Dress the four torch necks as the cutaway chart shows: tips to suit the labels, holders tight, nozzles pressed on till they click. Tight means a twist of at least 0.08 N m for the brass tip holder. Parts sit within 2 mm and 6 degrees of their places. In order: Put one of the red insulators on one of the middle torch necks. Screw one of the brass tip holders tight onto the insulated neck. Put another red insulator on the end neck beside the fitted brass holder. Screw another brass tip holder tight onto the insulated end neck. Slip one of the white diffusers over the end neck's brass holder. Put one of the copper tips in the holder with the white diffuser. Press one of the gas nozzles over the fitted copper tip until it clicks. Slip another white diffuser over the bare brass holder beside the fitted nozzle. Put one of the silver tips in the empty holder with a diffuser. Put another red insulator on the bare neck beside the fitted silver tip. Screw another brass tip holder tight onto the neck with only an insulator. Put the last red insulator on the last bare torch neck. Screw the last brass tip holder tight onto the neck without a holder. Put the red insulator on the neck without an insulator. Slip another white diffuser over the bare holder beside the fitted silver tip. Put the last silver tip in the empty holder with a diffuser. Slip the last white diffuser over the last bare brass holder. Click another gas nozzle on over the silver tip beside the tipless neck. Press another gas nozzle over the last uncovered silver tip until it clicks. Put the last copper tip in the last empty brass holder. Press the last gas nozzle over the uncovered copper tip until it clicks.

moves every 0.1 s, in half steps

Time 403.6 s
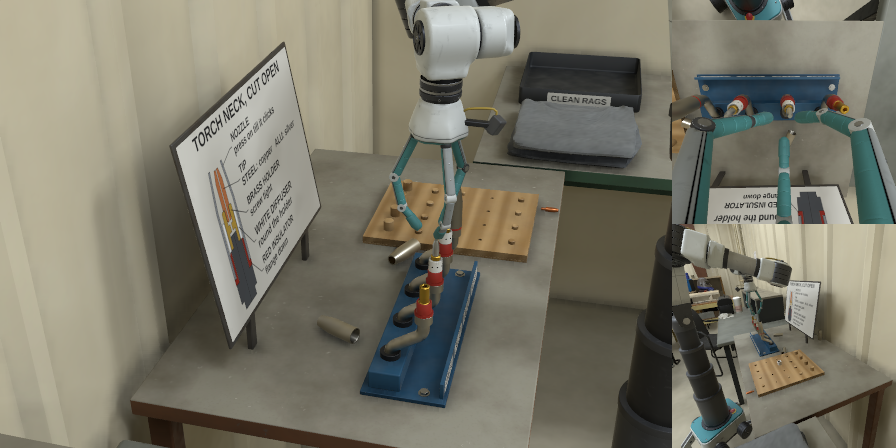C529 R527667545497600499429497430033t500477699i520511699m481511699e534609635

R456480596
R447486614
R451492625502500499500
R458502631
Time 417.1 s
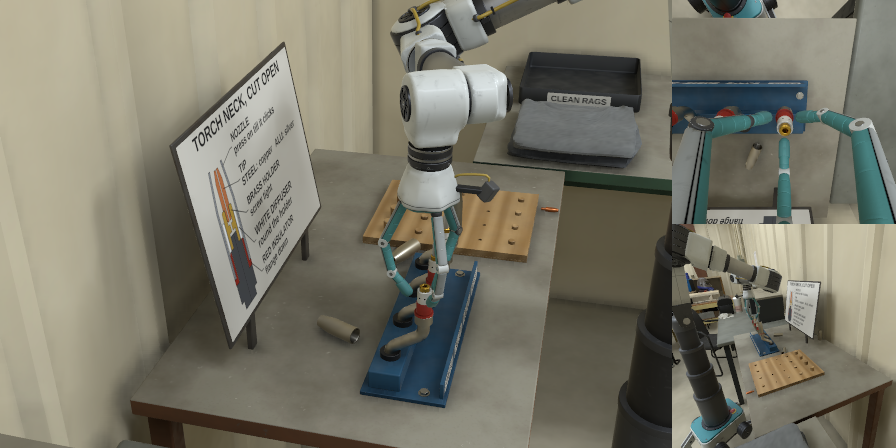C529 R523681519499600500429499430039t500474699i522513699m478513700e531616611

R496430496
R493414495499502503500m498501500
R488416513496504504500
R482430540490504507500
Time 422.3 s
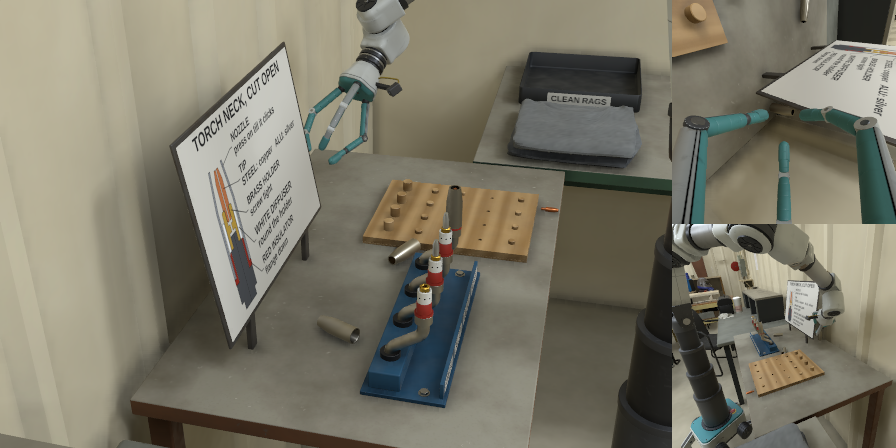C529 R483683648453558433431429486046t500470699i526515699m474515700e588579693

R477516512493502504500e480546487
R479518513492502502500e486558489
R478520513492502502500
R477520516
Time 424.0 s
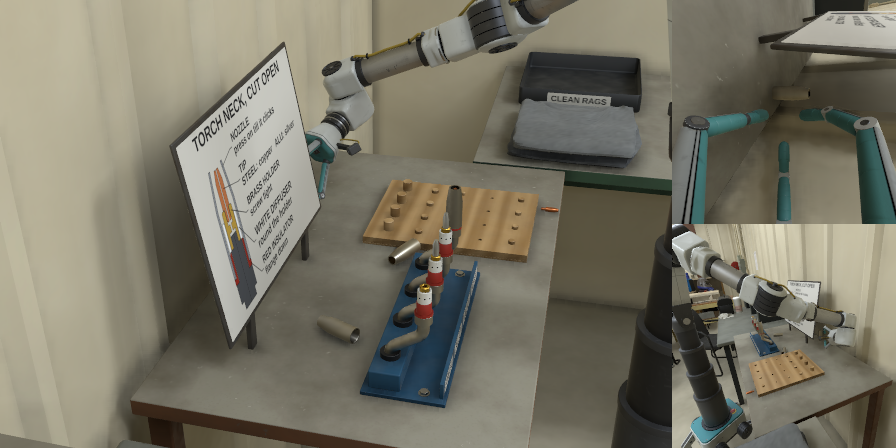C529 R461707644447539424436423505046t500470699i526515699m474515700e570626668

hold
hold
R505492497
R507490496
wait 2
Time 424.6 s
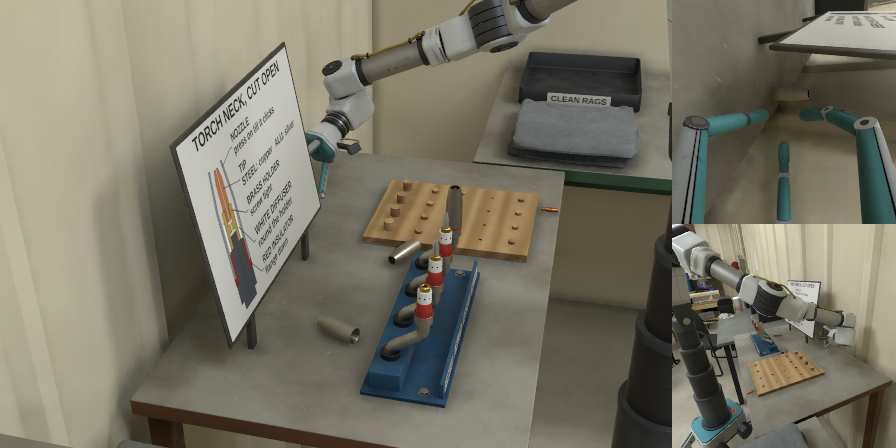C529 R461707644447539424436423505046t500470699i526515699m474515700e571626668

hold
hold
R497496477
R492498457
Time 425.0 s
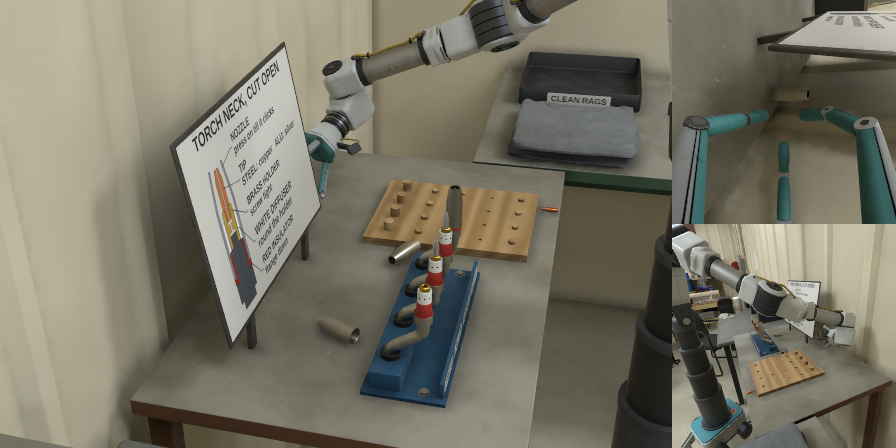C529 R461707643447539424436423505046t500470699i526515699m474515700e571626669

R488500441
R487500437
R487500439
R487500444
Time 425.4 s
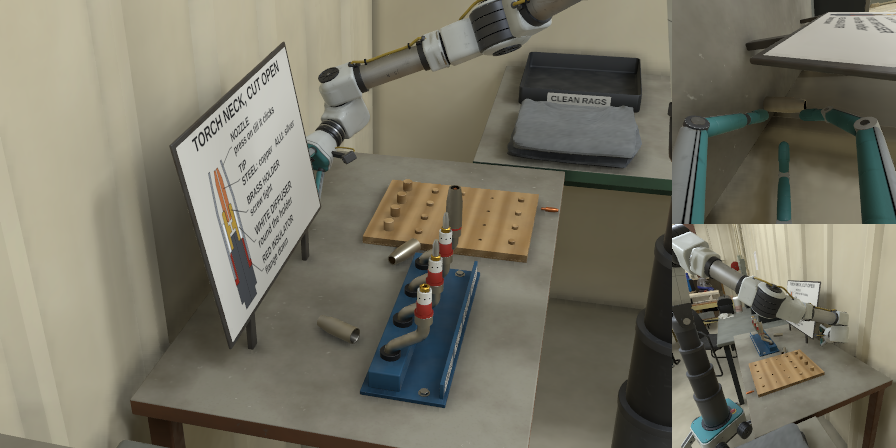C529 R458707634447539424436423505046t500470699i526515699m474515700e571628668

R488500450
R490500458
R496498470
hold
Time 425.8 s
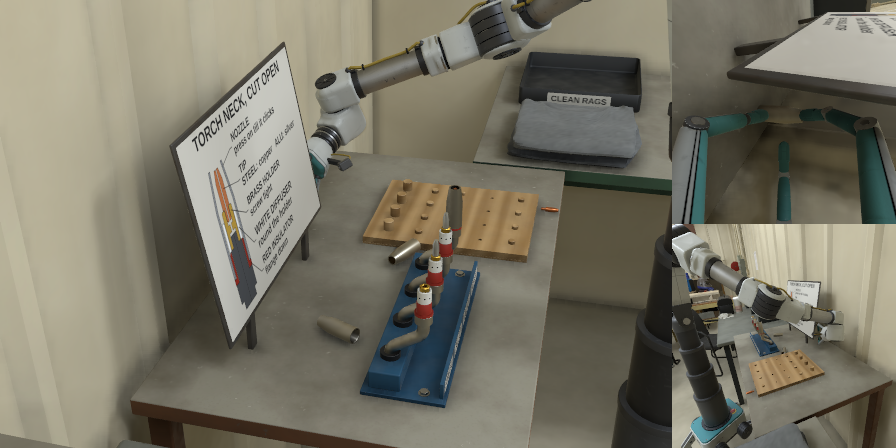C529 R456708628447539424436423505046t500470699i526515699m474515700e571629666

hold
hold
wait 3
R502498499
hold
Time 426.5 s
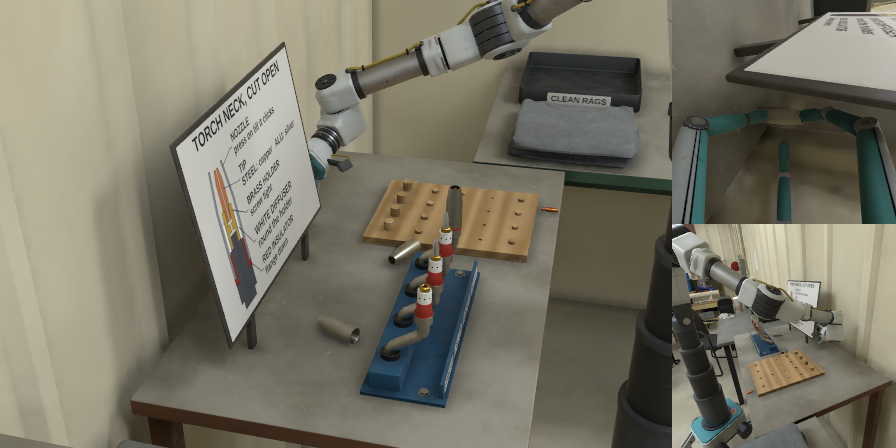C529 R456708627447539424436423505046t500470699i526515699m474515700e571629666

hold
hold
hold
R500496487
R496496475
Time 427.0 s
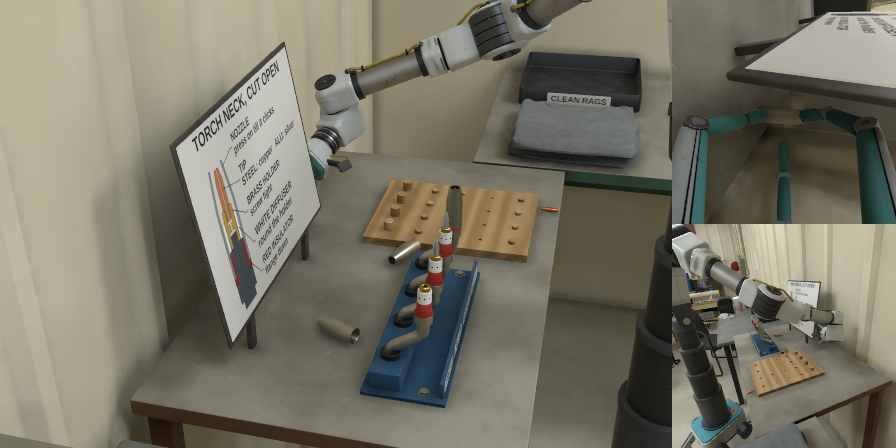C529 R456708627447539424436423505046t500470699i526515699m474515700e571629666

R493498463
R492498462
R492504466
R494508474
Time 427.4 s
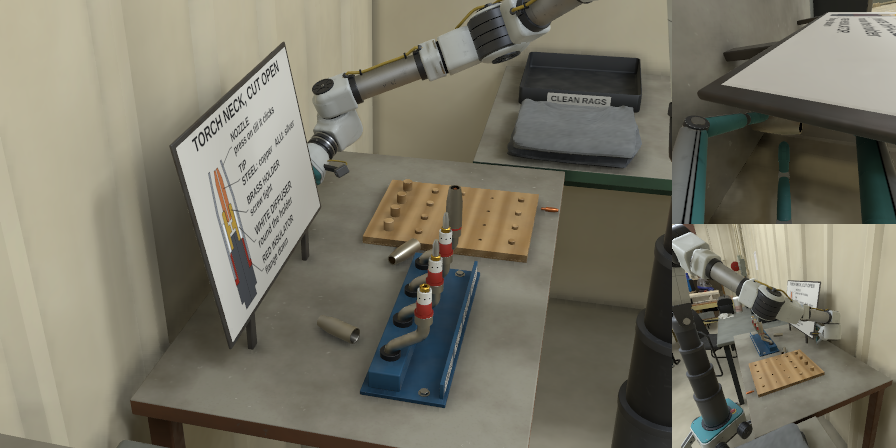C529 R455709622447539424436423505046t500470699i526515699m474515700e570630664

R494512483
R496512487
R497506490
hold
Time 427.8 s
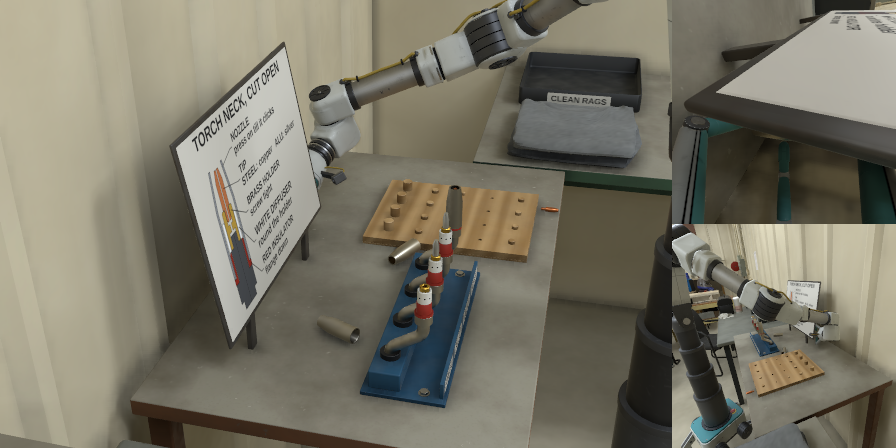C529 R453711620447539424436423505046t500470699i526515699m474515700e568632661

hold
Rt500502500i498499500m503499500
Rt500505500i493496500m505497500
Ri496498500
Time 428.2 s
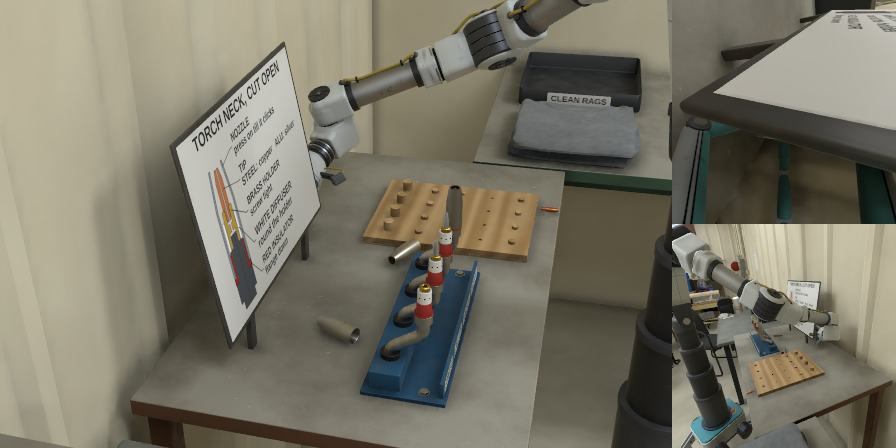C529 R453712620447539424436423505038t500474699i521512699m478513700e568632661

Rt500504500i496498500m504497500
Rt500504500i497498500m504497500
Rt500501500i499499500m502499499
Rt500504498i494497498m507496497
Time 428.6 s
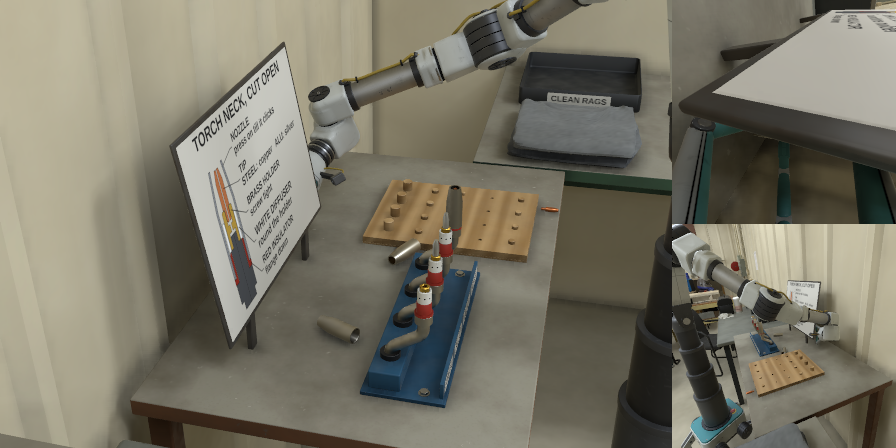C529 R453712619447539424436423505034t500477699i520511699m479512700e568632661

Rt500507498i491495497m511494496
hold
R504492498i491496498m510494497
R504488498i492498498
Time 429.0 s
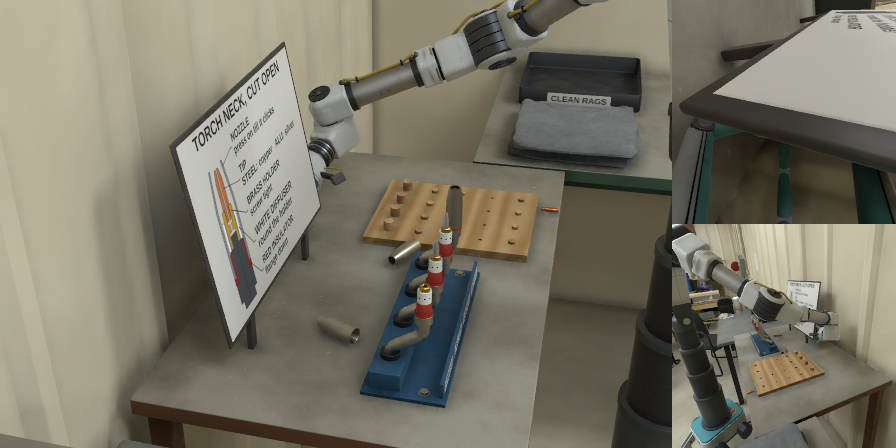C529 R453711620447539424436423505030t500479699i518509699m480511699e568632661

R504484498m510493497
R504482498
hold
hold
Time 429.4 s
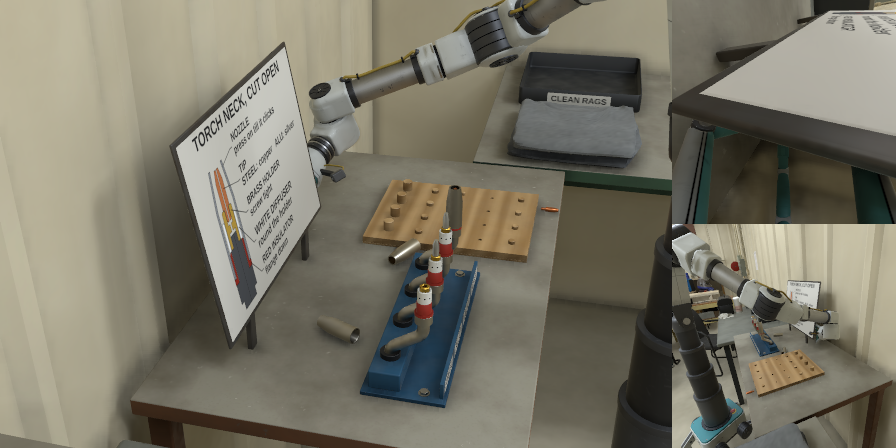C529 R453710620447539424436423505029t500479699i517509698m479511699e569631663

hold
Ri493500499m512494497
Rt500506498i492499498m514493496
Rt500508498i490498498m515493496
R505494502i490498497m516492495
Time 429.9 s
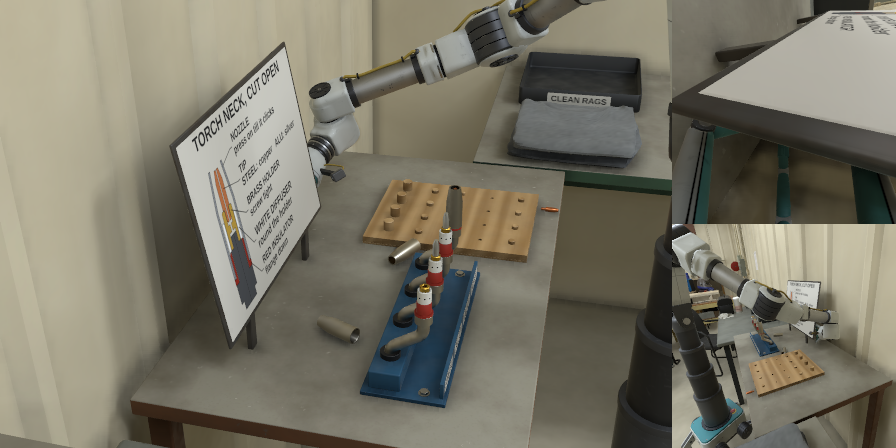C529 R453710620447539424436423505028t500480698i516509698m480511699e569631663

R516494519e500494504
R530494538i490499497e510492515
R543494555m515492495e518490522
R548496561e521490523
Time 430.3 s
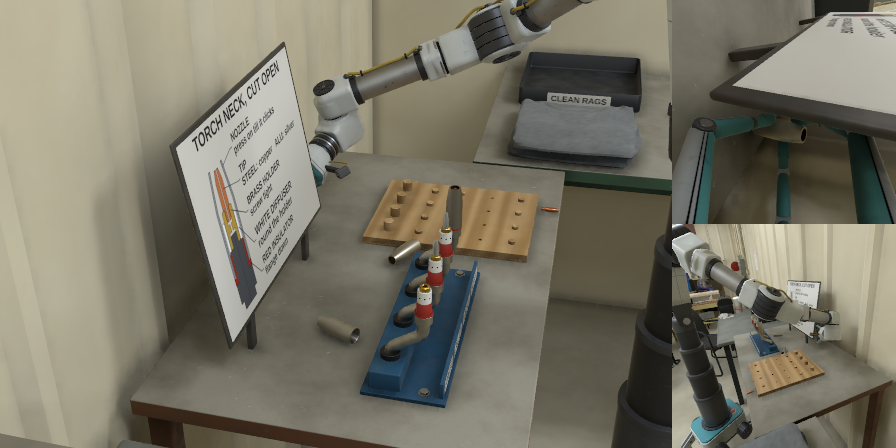C529 R456710624447539425436423505027t500481698i515509698m479511699e571630666

R548494565e520490521
R550496564
R560494562
R571494556498500501500e548500529
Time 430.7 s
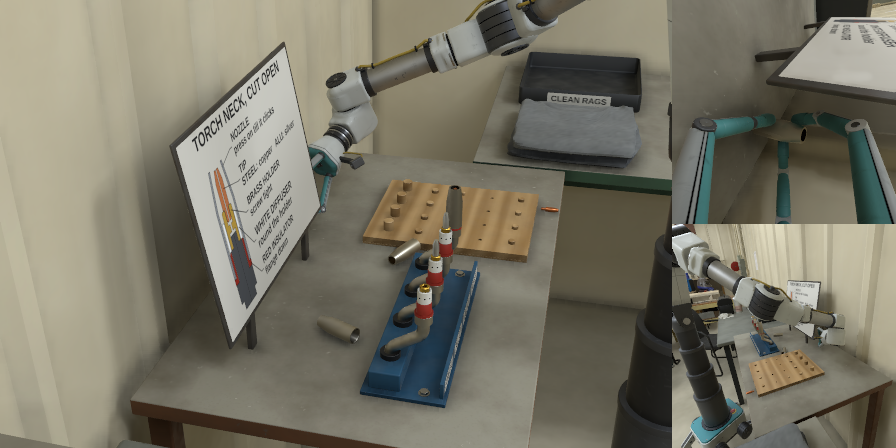C529 R463710635447539425436423505027t500481698i515509698m479511699e576628671

R579494555e558500531
R580494552e561504528
R578494548e559504524
R574496546t499505498i491500497e555506517
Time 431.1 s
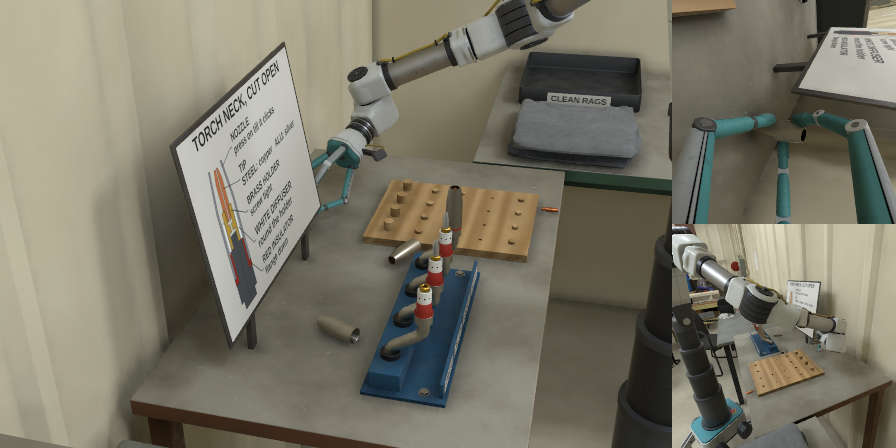C529 R475710643447539424436423506027t500481698i515509698m479511699e587627677

R571496543e549506513
R565494541e546506511
R558494536e541508506
R550496529
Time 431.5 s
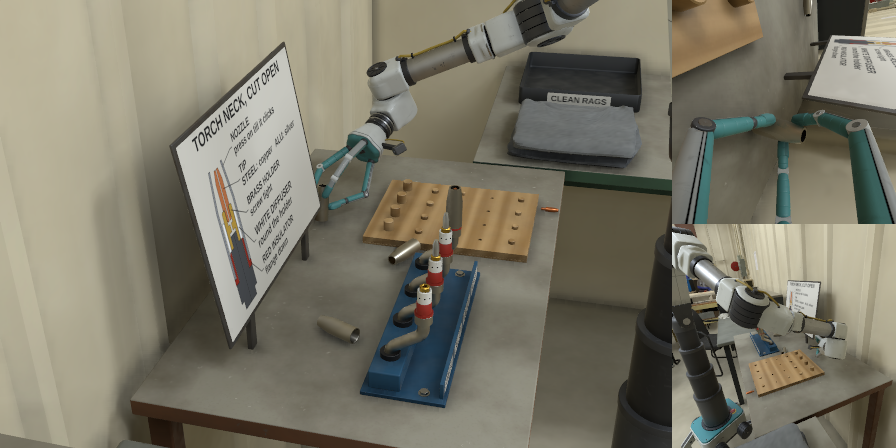C529 R485710650447538424436423506027t500481698i515509698m479511699e596627680

R534496519
Rt499505499i491500498m516493495
hold
R506496499
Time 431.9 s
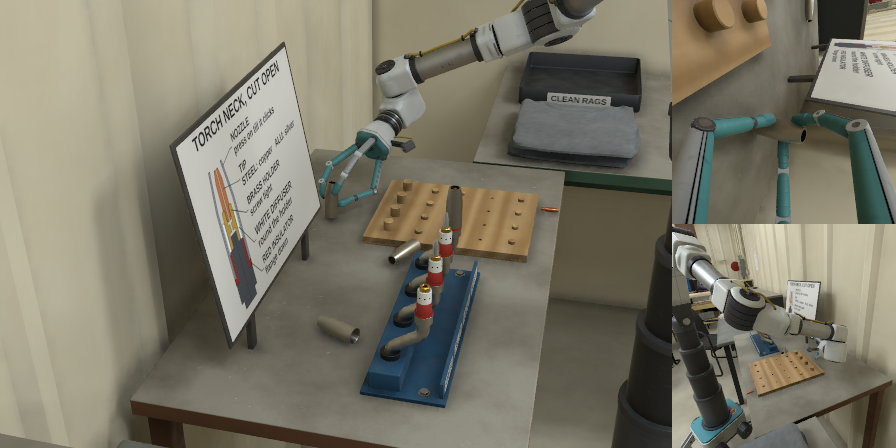C529 R489710653447538424436423506028t500481698i515509698m479511699e599628680

hold
hold
R503494496503500501500
R500494496510500497500
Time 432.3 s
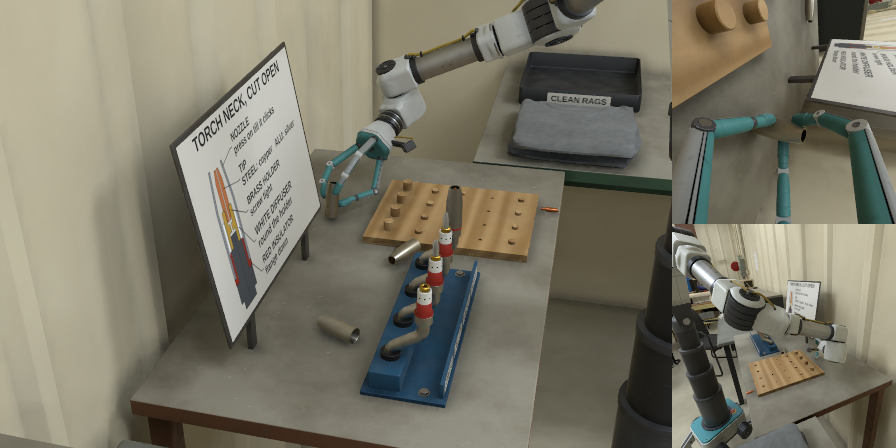C529 R489710653447538424436423506028t500481698i515509698m479511699e599627680

R499494494517500494500t499505499i491501499
R499492494522500491500
R501492493524500490500
R501496493519500493500
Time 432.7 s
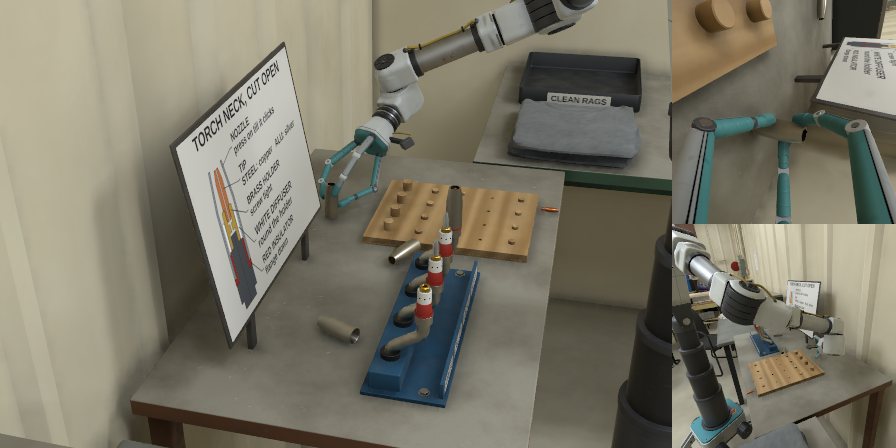C529 R489710652449548429433425498028t500481698i516510699m479511699e600621684

hold
R503500496
R504502498
R504502498
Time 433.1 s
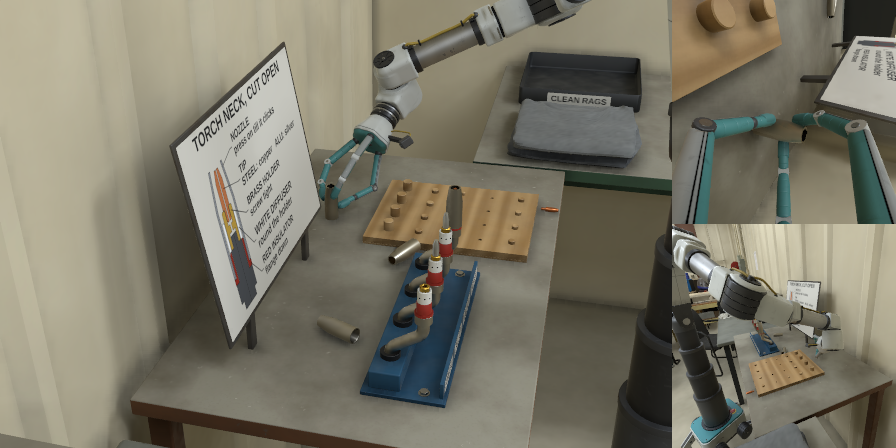C529 R489711652450552431432427494028t500481698i516510699m479511699e600619686

hold
hold
hold
Rt500502500i495500499m508496498
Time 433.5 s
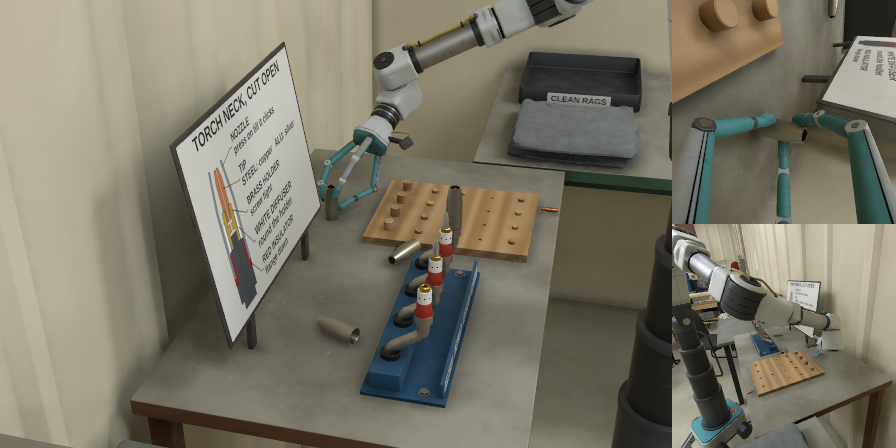C529 R489711652450552431432427494028t500481698i515510699m480511699e599619686

Rt500499500i500499500m500499500
Ri501500500m499500500
Rt500498500i502501500m499501500
Rt500498500i502502500m499501500
